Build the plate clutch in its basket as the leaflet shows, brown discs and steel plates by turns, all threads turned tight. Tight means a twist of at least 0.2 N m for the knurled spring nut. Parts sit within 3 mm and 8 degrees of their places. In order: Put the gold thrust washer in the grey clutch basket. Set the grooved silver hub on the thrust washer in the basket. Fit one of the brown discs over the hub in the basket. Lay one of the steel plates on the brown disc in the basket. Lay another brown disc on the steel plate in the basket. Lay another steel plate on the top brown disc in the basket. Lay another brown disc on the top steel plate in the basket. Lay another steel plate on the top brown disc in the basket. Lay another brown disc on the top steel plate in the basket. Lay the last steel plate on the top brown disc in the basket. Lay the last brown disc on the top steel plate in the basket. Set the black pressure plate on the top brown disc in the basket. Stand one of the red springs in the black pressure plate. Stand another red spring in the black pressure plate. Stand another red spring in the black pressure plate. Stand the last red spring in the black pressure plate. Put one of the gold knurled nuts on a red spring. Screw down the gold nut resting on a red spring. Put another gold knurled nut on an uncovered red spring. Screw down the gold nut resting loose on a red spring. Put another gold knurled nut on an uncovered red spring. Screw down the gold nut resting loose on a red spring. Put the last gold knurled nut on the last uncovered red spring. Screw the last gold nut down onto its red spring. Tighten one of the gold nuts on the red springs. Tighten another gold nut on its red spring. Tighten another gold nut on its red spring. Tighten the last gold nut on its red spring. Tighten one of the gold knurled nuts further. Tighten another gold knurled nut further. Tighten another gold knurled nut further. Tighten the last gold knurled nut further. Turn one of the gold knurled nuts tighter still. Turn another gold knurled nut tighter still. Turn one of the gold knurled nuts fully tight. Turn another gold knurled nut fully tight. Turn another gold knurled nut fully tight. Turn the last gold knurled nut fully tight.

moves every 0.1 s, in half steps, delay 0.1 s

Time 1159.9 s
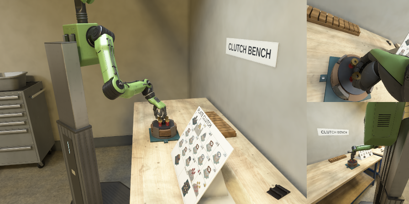C519 R503636571492600504589509454018t514530624i523563625m506563625r490540563e447572517

Rr500500497
Rt503520493r500501497
R498500500t503521493r500501497
R493500504
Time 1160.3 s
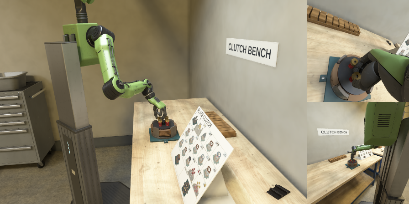C519 R503636571492600504589509454018t514530624i525563625m507563625r490541559e447572517

R489500507502500501500t503522493m499491496r500501498
R489502507t504522492i497488496m499489495r500501498
Rt504523491i497485495m499486494
Rt504525490i496482494m500484493r500501499
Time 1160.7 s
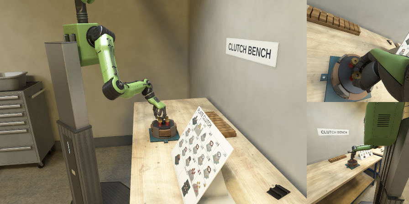C519 R502636572492600505589509454017t515532624i525565626m506564625r490542556e447572517

R493500504t505530487i496479492m500482492
Rt505531486m500481491
Ri496478492m499481491
hold
hold
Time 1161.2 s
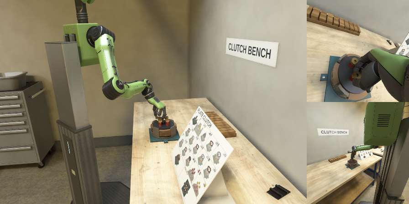C519 R502636571492600505589509454017t515532624i525564626m507564625r490543556e447572517

R493502506500506502500
R495502503500512502500
R493502504500514502500
R491502506500512502500
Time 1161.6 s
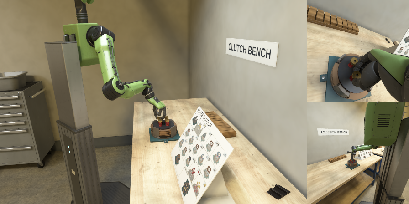C519 R502636571492600505586510450016t514533624i526564626m506564625r490543556e447573518

hold
hold
R493500504500506502500
R495502503500512502500t507530486i495477491
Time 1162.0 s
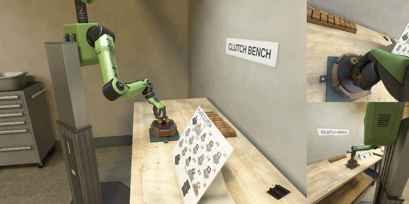C519 R502636572492600506584510447016t514533624i526565626m506564625r490543556e447574519

R495502503500514502500
R493502504500512502500
R493500504500508502500
hold
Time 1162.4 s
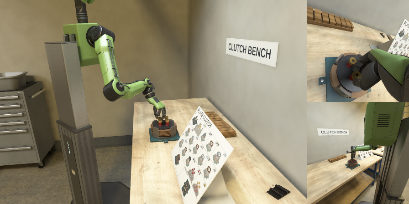C519 R502636572492599506579510440015t514533623i527564626m506563625r490543556e447575521

hold
hold
Rt508530486i493477490
hold
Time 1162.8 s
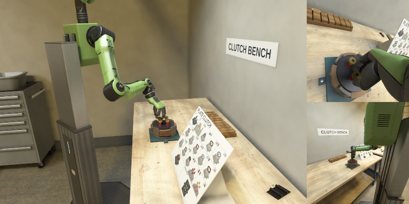C519 R502636571492599506579510439015t515533624i527564626m506563625r490543556e447576521

R493502504500504502500
R495502503500510502500
R493500504500514502500
R491500506500514502500
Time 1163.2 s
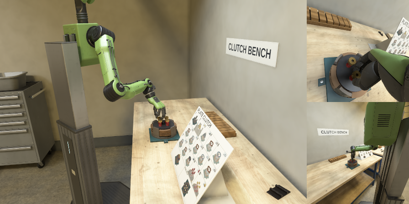C519 R502636571492599506576510436016t515533624i527564625m506563624r490543556e447576522

R491500506500510502500
hold
hold
R491502504500508500500t508530486i493475489m499483492
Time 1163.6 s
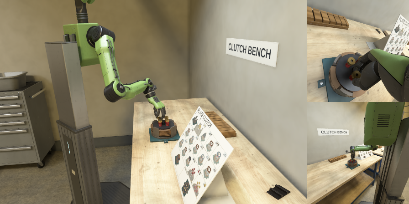C519 R502636572492599507573510432016t515533624i527564626m506563625r490543556e447577523

R493502504500512500500
R491502504500514502500
R489502505500514502500t509531486i496475490
hold
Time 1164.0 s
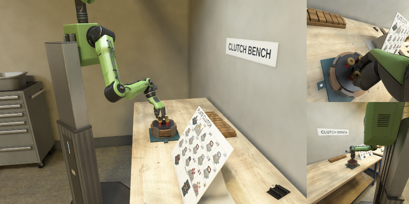C519 R502636572493599507568510427017t514533624i524565626m507563625r490543556e447578525

R487502505500506502500m499484493
hold
hold
R496498501500500500500m498483492
hold
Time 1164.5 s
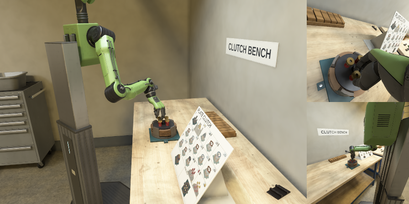C519 R502636572492599507567510426017t514533624i524565626m508564625r490543556e447579525

R495498503
hold
hold
R498498500500500500500t510532485
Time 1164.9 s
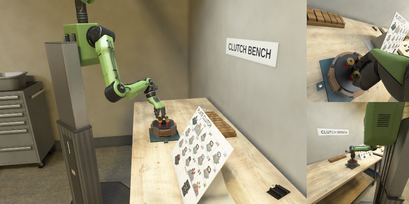C519 R502636571493600506567510427016t514532624i524564626m507562624r490543556e447578525

hold
hold
hold
R500500500500500500500
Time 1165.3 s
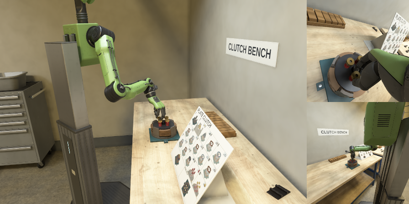C519 R502636571493600506568509427016t515532624i524564626m507562624r490543556e447578525

hold
Rt511534484m498486493
hold
Rt509529488i497480492m499489495
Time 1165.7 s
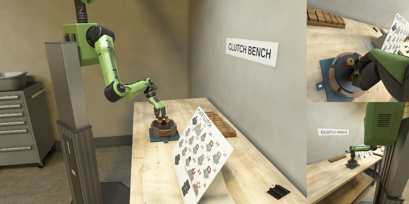C519 R502636571493600506569509428016t515531624i524564625m507561624r490543556e447578525

Rt504513496i498492497m500495498
Rt500499500i500501500m501500500
Rt500498500i499502500m500502500
Rt500497500i500503500m500503500
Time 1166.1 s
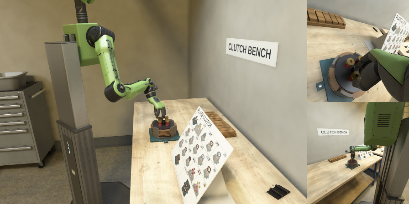C519 R502636571493600506568509428020t514529624i524565626m507562625r490543556e447578525

R498500500t500497500i500503500m500504500
Ri500503500
Ri500501500m500504500
hold
Ri500499500m500504500
hold
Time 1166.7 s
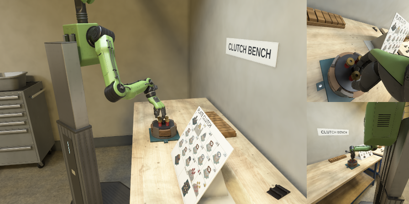C519 R502636571493600506568509427026t514526624i524568626m507566624r490543556e447578525

hold
R502500500500502500500
R504500499m499501500
R504500499502492500500
R502500501501480498500m499500500
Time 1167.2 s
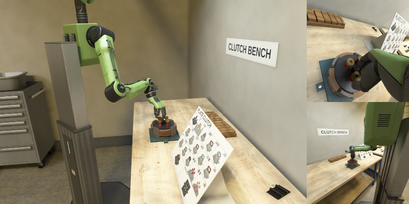C519 R502636571493600506568509427027t514526624i524568626m507568624r490543556e448578525

R500500500502470500500m500498500
R498500500500464500500
R498500500500462498500t501499500r500499502
R499500502501462498500t501500500m500500501r500498506
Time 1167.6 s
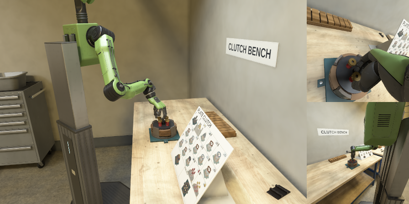C519 R503636571492600505580509441027t514526624i524568626m507567624r490543556e447575521

R500500502501464498500r500497506
R501500504500466498500r500499505
R501500506500472498500i501500500
R499502504500480500500
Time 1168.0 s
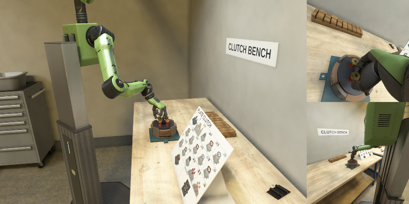C519 R503636571493600503593508464027t515525624i523567625m507567625r490540562e448569515

R501502504500490500500
hold
hold
Rt500504500i501497500m500496500r500499503
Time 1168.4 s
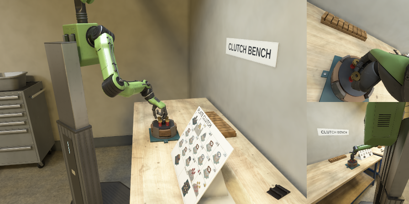C519 R503636571493600502596507473026t515525624i523566625m507567625r490541563e448567513

Rt500505500i500496500
Rt500505500i500495500m500495500
Rt500504499i499498499m500499499
R498502500t502515496i499494498m499494498r500501498
Rt503525491i498489496m499490495r500500497
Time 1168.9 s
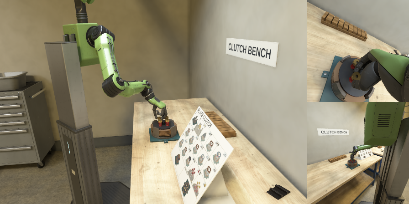C519 R503636571493600502596507473020t515528624i524564625m506563625r490540566e448567513

R498502500500500500500t504527490i498487496m499488495
Rt504527490i498485495m500488495r500500497
Rr500500497
hold
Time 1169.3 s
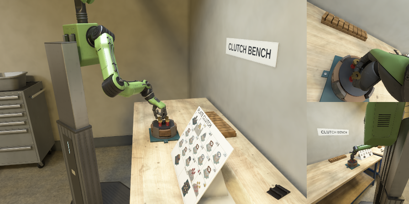C519 R503636571493600502596507473017t514531624i524564625m506561624r490540562e448567513

Rr500501497
Rt505530487i497483494m499488494
R493500504500500502500t505532486i497482494m499487494r500501497
R487500505t505533485i497482493m499486494
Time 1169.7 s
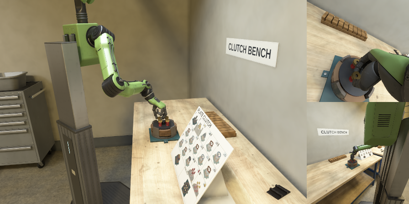C519 R503636571493600502596507473017t514531624i524564625m506561624r490541559e448567513

Ri497480492r500501498
Ri496478492m500484493
R491500504r500501499
hold
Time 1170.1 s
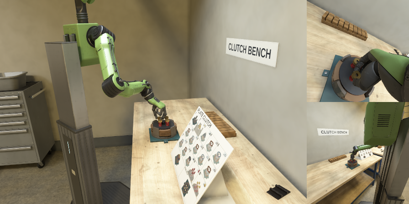C519 R502636571492600503596508473016t514533623i524566626m505562625r490542556e448567513

hold
R493502504500506502500
R492502502500512502500
R493502504500514502500
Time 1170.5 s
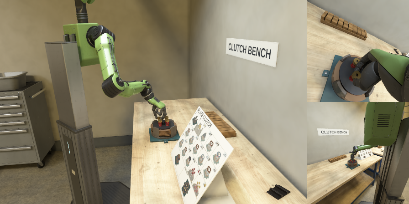C519 R502636571492600503595508470016t514533623i523566626m505562625r490543556e448568513

R491502504500512502500t506530487i497477491
R491502504500508502500
hold
hold
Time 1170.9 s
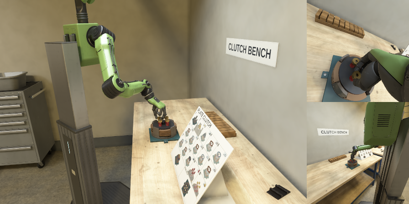C519 R502636571492600504593509464016t513533623i523565626m505562625r490543556e447569514

hold
R492502502500506502500
R492502502500512502500
R490502502500514502500
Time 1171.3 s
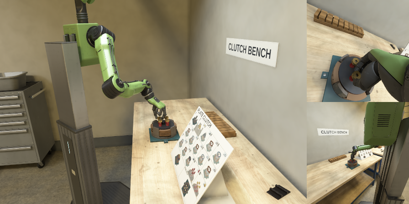C519 R502636571492600504592509462016t513533623i523565626m505562625r490543556e447570515

R490502502500514502500
hold
R488502503
Rt508530486
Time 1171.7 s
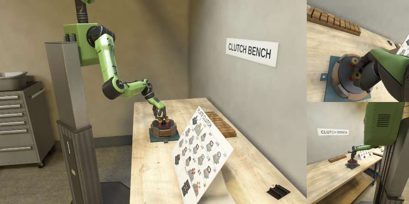C519 R502636571492600505589509456016t513533623i523566626m505562625r490543556e447571516

hold
R490502502500502502500
R492502502500508502500
R494502501500512502500
R494502501500514502500
R492502502500514502500t509530486
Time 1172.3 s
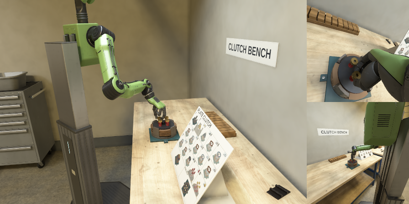C519 R502636571492600505587509452016t512533623i523565625m505562625r490543556e447572517

hold
hold
R492502502499508502500
R492502502499514502500
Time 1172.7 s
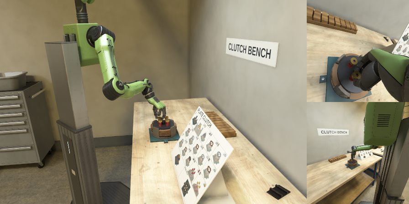C519 R502636571492600506585510448016t512533623i523565625m505562625r490543556e447573518

R492502502500516502500
R490502502500514502500t510530486i497477491m500483492
hold
R488502501
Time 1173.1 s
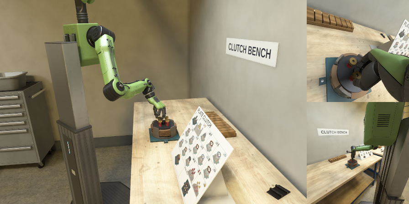C519 R502636572492600506580510440016t514533623i523565625m505563625r490543556e447575520

hold
hold
R492502500500508502500
R494502500500514502500
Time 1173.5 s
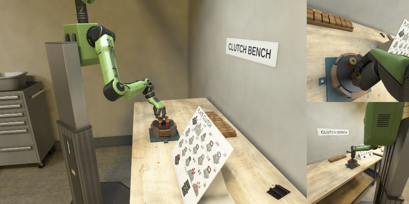C519 R502636572492599506579510440016t515533623i523565625m505563625r490543556e447575520

R492502500499516502500
R490502500499514502500
R490502500500510502500
hold
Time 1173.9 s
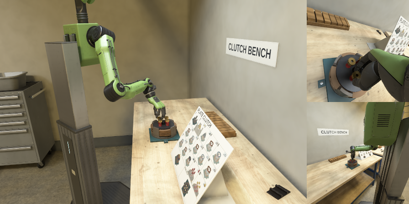C519 R502636572493600507574510433016t515532623i523565625m505563625r490543556e447577522

hold
R490502500500508502500
R490502502499514502500
R488502503499516502500
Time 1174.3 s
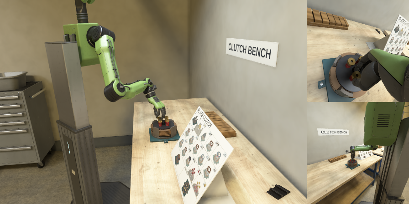C519 R502636572493599507572510431017t514532623i523565625m505563625r490543556e447577523

R484502504500516502500
R484502502
Rt508529487
hold
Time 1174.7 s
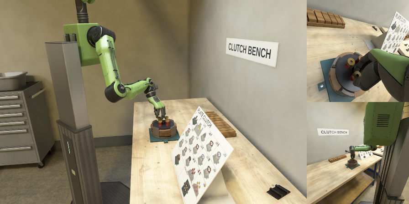C519 R502636572493599508567510426017t513533623i523565625m506565625r490543556e447578525

hold
R494496501500500500500
Rt509529488m499480491
hold
R492498502
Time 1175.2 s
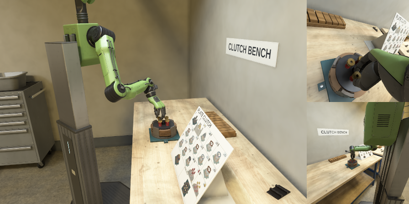C519 R502636572493600507568510427017t513532624i523564625m505564625r490543556e447578525

R496498501500500500500t509531486
R496498501
hold
hold
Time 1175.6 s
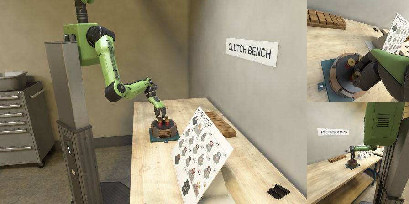C519 R503636572494600507569510428017t513532624i523563625m505563625r490543556e447578524

hold
R498498500500500500500
hold
hold
hold
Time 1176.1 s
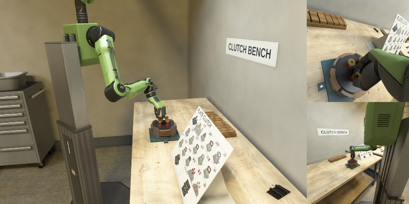C519 R503636572493600507570510429017t513531624i523563625m505562625r490543556e447578524

Rt506520493i499488496m501490496
Rt501504499i500498499m500498499
Rt500499500i500501500m500501500
Rt500498500i499503500m499502500
Rt501497500i499503500m499503500
R498500500i499503500
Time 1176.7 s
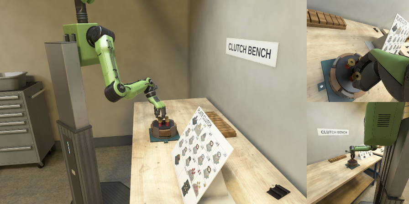C519 R503635572494600507569510428022t513529624i523566625m505565625r490543556e447578524

Rt500498500m500502500
Rm500502500
Ri500499500
Ri500498500
Rm499502500
hold
Rm499503500
R500502498500502500500
R499502496498506500500
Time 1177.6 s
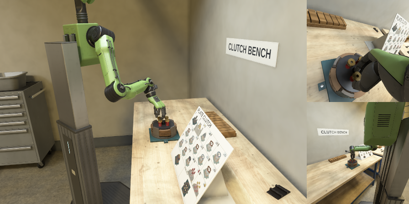C519 R503635572494600507569510428026t513526624i522567625m504567625r490543556e447578525

R499504494m500502500
R501504496498496500500
R499502496500486500500
R500500498500482500500
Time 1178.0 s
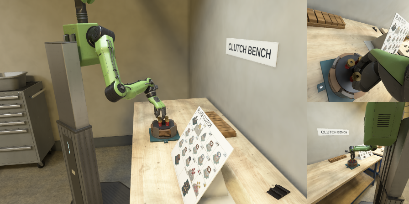C519 R503636572493600506568509428026t513526624i522566625m504568624r490543556e448578525

R498500500502486500500m500500501
R498500500502492500500
Rm500498500
R500500502500500500500
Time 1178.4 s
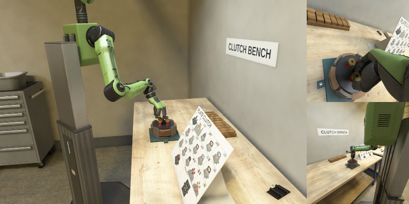C519 R503636571493600506575509435027t513526624i522566625m504569625r490543556e447576522

hold
R500500500500498500500t500499500
R500500500500490500500t501499500i501500500m501500500r500498505
R500498500500482500500t501500500i501501500r500497506
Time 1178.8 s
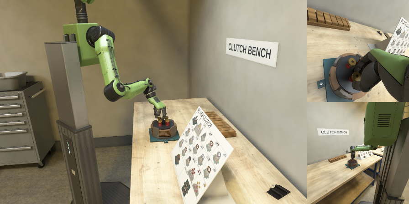C519 R503636571493600506576509435026t513526624i522566625m504567625r490543556e447576522

R500498500500474498500m502500500r500498506
R500500500500468498500r500500505
R499500502501466498500
R499500502501466498500t501500500
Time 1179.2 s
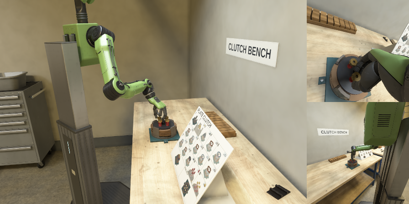C519 R503636571492600504586509449027t514526624i523567625m506567625r490540563e447573518

R499500504500468498500i501500500r500500501
R500502502500472498500
R500502502500478498500
R500502502500486500500
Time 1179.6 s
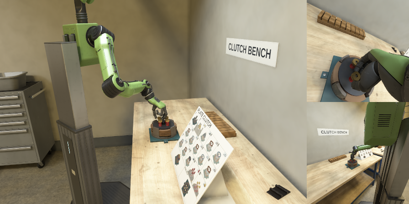C519 R503636571493600503595507470026t515526624i523566625m506567625r490540565e448568513

R499502504500494500500i501502500
hold
hold
Rt500504500m500496500r500500501
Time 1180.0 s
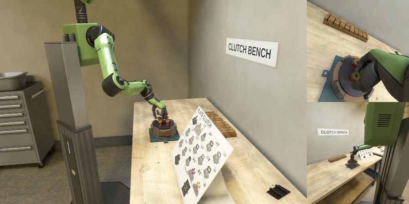C519 R503636571493600502597507476026t515526624i523566625m506567625r490540565e449566512

hold
Rt500504500m500496500
Rt500501500m500496500
Rt501508498i500497500m500497499r500500499
Rt502518494i499492498m499493496r500500497
Rt503527489i499487496m499488494
R500502502t503526490r500500497
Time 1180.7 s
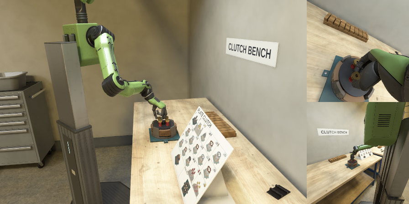C519 R503636571493600502597507476019t515530624i523565625m506563625r490540565e449566512

Rt503526490r500500497
hold
Rr500500497
hold
